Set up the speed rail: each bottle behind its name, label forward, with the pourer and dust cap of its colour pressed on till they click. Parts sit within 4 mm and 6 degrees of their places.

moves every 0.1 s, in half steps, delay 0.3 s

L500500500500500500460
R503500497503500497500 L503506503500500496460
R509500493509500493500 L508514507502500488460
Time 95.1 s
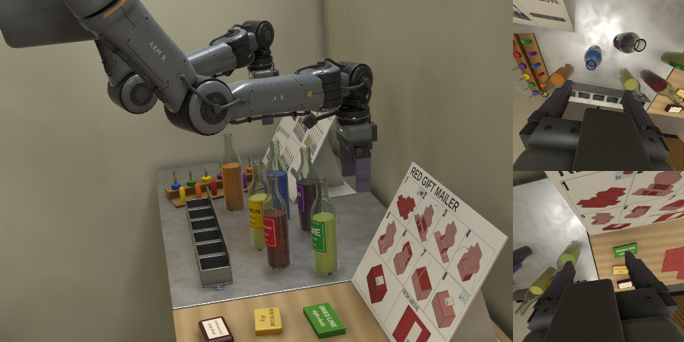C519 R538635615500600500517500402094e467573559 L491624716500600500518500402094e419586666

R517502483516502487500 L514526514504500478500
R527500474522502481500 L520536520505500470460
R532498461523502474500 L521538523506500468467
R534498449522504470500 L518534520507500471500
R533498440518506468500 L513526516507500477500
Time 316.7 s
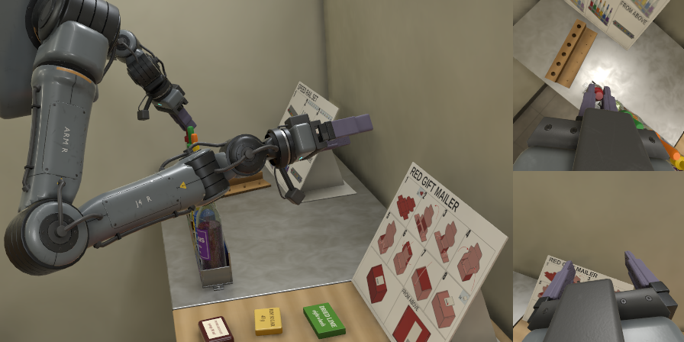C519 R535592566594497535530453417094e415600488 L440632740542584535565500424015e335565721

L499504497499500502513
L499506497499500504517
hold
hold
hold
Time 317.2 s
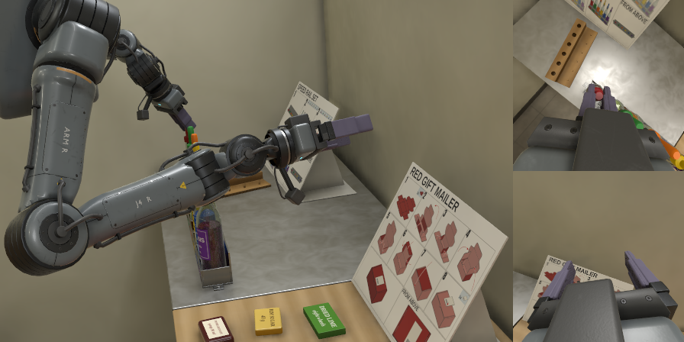C519 R535592565594497535530453417094e415600489 L439632739541584535564500424015e335565722

L497504497
L496486499
L496466499
L496448500
L489446500500500500528
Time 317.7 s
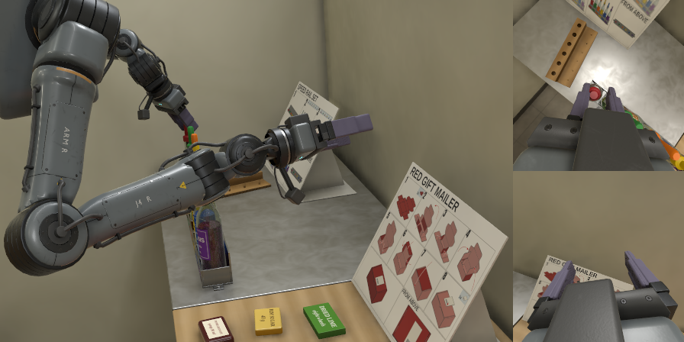C519 R535592565594497535530453417094e415600488 L440632739541585535565500424032e336565721

L484462498
L478482496
L476492495e483426511
L475492499e495372519
L476494495e522332521
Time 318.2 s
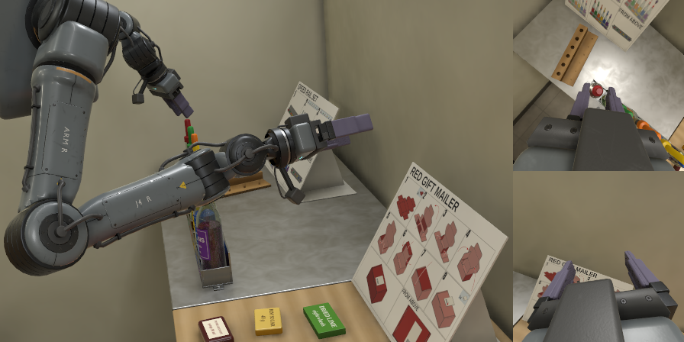C519 R535592565594497535530453417094e415600488 L437620739540585535565500424032e335557724

L466496487e536326507
L453496489e526352488
L443496491
L433496490
L420494487
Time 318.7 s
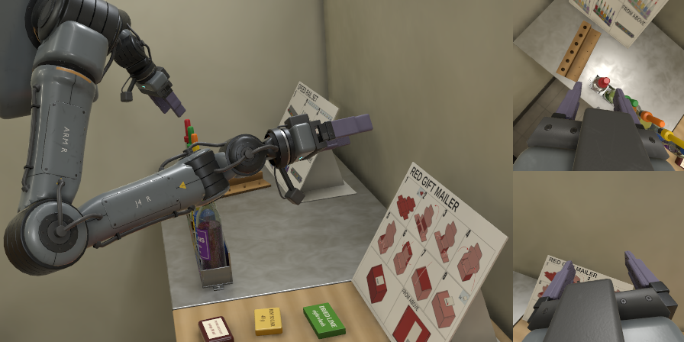C519 R535592565594497535530453417094e415600488 L430619737540585535564501424060e337522728

L413494486
L421496487
L440498490
L462498492
L481500495
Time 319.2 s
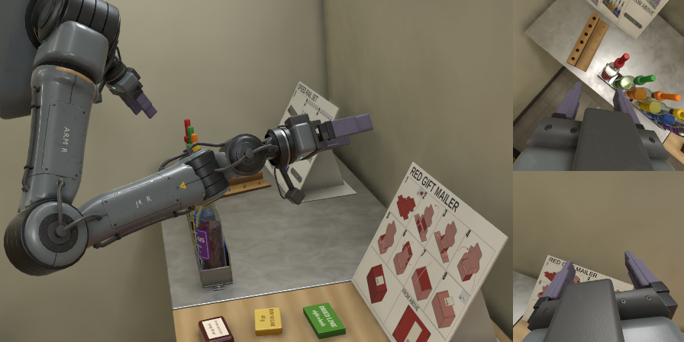C519 R535592565594497535530453417094e415600488 L410617734540585535565500424060e336497719

hold
hold
hold
hold
hold
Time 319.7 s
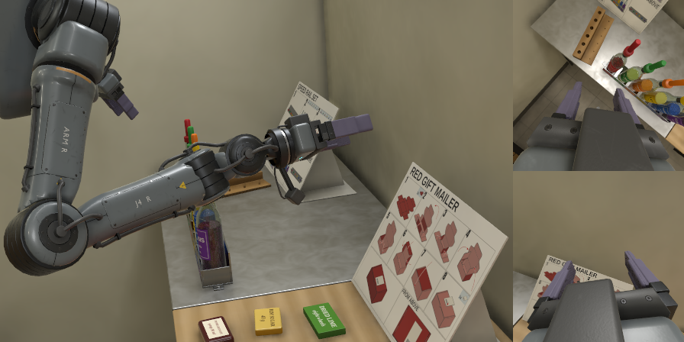C519 R535592565594497535530453417094e415600488 L400617732541585535564500424060e334491714

L498502499
hold
hold
hold
hold
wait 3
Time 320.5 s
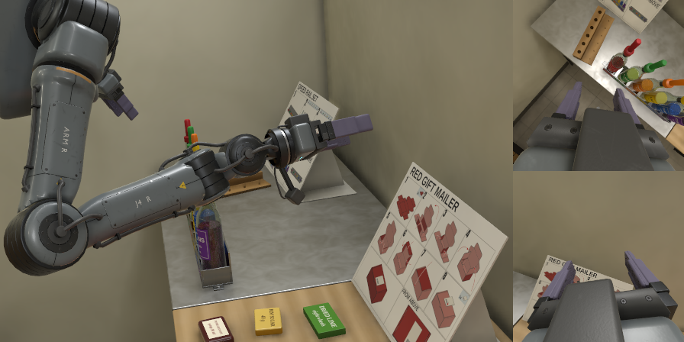C519 R535592565594497535530453417094e415600488 L400617732540585535565500424060e334491714

hold
hold
hold
hold
hold
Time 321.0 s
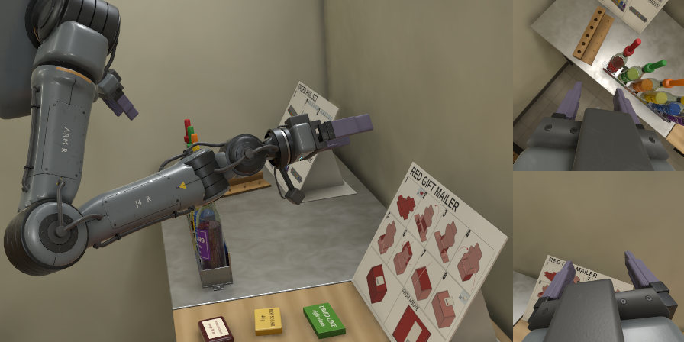C519 R535592565594497535530453417094e415600488 L400617732540585535564500424060e334491714

done
